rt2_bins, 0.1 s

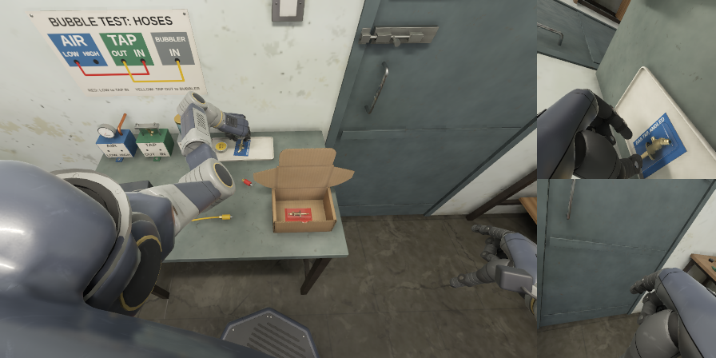R 391 -241 253, 24 25 -94, 96 -16 21, 72, tips 15 -12 123, 15 105 124, 6 43 74, -10 40 66, -21 39 59. L 623 403 56, 35 16 -92, -41 91 0, 10, tips 15 -29 124, 15 -65 126, 6 -44 74, -10 -40 66, -22 -39 59. Base. Head 26 55. Camera 98 32 705, 52 25 -82, 44 -90 0

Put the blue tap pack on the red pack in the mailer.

0 128 128 128 128 128 128 66 128 128 128 128 128 128 128 128 128 128 128 128 128 128 128 128 129 127 129 127 127 206 128 133 128 128 123 128 128 128 128 128 128 128 128 128 128 128 128 128 128 128
